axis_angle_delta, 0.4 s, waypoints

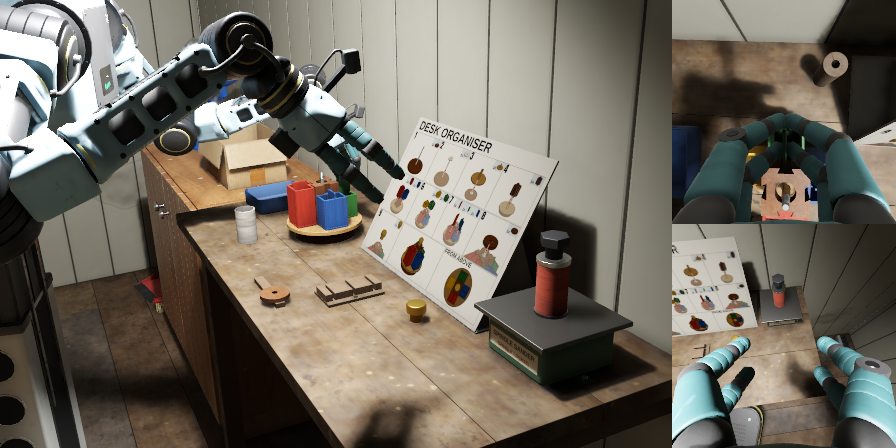R 472 -358 329, 68 10 -73, 15 -99 0, 69, tips 19 -42 131, 19 43 131, -19 42 131, -19 -42 131. L 547 332 134, 32 15 -93, 30 -95 -4, 0, tips 18 8 130, 19 -5 130, -19 -7 132, -19 9 131. Base. Camera 319 -1172 567, 12 93 -34, 99 -15 -5

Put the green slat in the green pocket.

right position: 0.0 0.0 0.0; rotation: 0.79 -0.61 0.05 0.1; gripper: 6.9; thumb: 0.0 0.0 0.0; index: 0.0 0.0 0.0; middle: 0.0 0.0 0.0; ring: 0.0 -0.1 0.0
left position: -0.3 0.0 -1.0; rotation: -0.18 0.98 0.00 2.5; thumb: 0.0 -0.1 0.0; index: 0.0 0.3 -0.1; middle: 0.0 0.6 -0.3; ring: 0.0 -0.5 -0.2
base: 0.0 0.0 0.0
